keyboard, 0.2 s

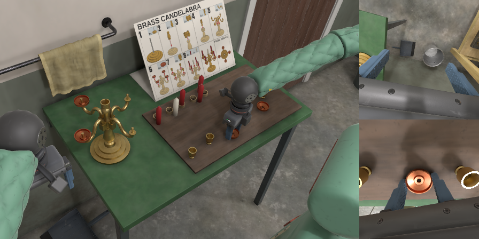R 264 994 863, 0 100 0, 65 0 76, 47. L -246 719 414, 0 100 0, -79 0 -62, 110. Base. Camera 1019, 5 74 68, 100 -7 0

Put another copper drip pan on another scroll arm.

R> a1 r5 s1 x3
